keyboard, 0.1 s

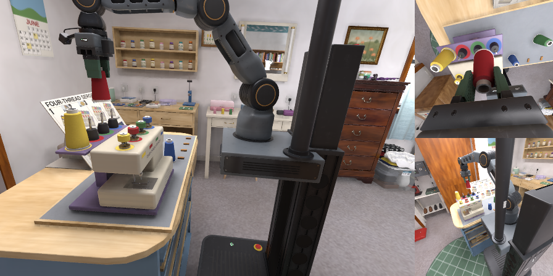R -326 30 631, 0 100 0, 4 0 100, 38. Base. Camera 406, 2 33 94, 100 -5 0

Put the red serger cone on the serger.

> d1 f4 s21 x10
